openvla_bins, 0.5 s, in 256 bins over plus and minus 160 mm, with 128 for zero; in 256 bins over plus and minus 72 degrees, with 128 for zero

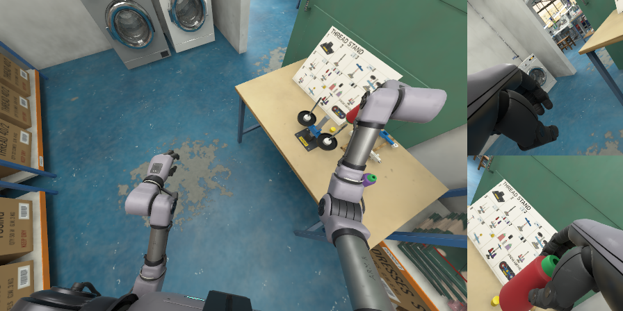R 486 -185 552, 16 13 98, 54 -84 3, 43, tips 14 15 124, 23 73 125, 5 74 125, -12 42 56, -28 39 51. L -247 31 661, 1 -4 100, -10 99 4, 25, tips 15 -27 124, 22 -67 125, 5 -67 125, -11 -40 66, -27 -38 59. Base. Head 9 67. Camera 739, 0 -40 -92

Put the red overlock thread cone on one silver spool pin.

90 87 112 127 123 116 75 129 129 127 128 128 128 128 128 128 128 129 128 128 129 127 128 128 128 128 128 128 65 128 128 128 128 128 128 128 128 128 128 128 128 128 128 128 128 128 128 128 128
